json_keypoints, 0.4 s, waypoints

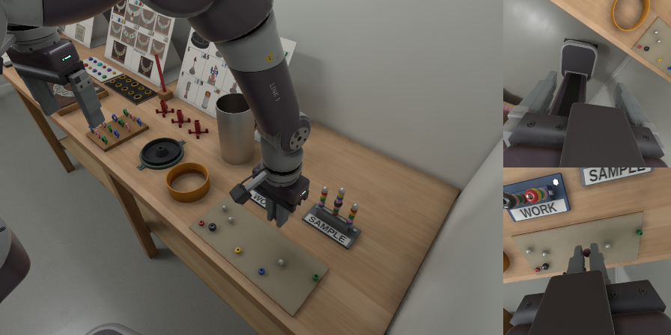R 406 -428 96, 0 -1 -100, -34 -94 1, 13. L 346 -53 293, 0 0 -100, 0 -100 0, 94. Base. Camera 50 -518 592, 66 27 -70, 37 -93 -1
{"right": {"points": [405.9, -426.3, 216.4, 411.2, -412.1, 96.2, 400.2, -443.0, 96.6]}, "left": {"points": [346.5, -53.8, 413.2, 346.3, -110.5, 293.1, 346.3, 3.5, 293.4]}, "base": [0.0, 0.0, 0.000]}

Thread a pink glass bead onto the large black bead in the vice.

{"right": {"points": [468.6, -383.6, 262.8, 473.0, -370.1, 142.7, 463.0, -398.0, 142.9]}, "left": {"points": [347.0, -53.8, 413.2, 346.8, -110.5, 293.0, 346.8, 3.5, 293.3]}, "base": [-0.1, 0.0, 0.000]}
